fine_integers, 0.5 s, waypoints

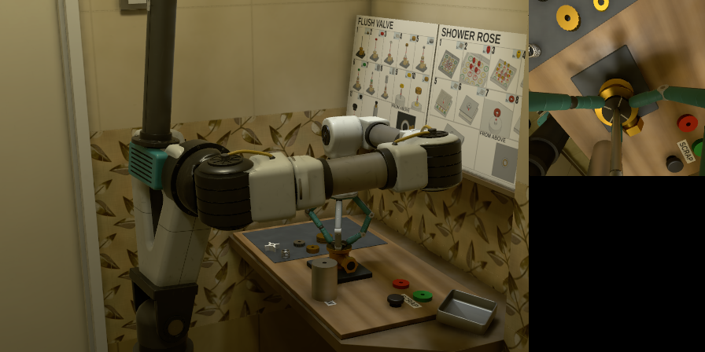R 482 57 60, 0 0 -100, 36 -93 0, 34, tips 0 -24 168, 21 12 168, -19 11 168. Camera -503 -1278 727, 49 83 -27, 86 -51 -2
48228,5735,6039,-30869,-5772,-8,3412,0,-2369,16803,2099,1208,16814,-1944,1128,16807

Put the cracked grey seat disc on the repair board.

48323,5772,8265,-30868,-5771,-11,1769,0,-1869,16503,1499,908,16515,-1689,933,16594
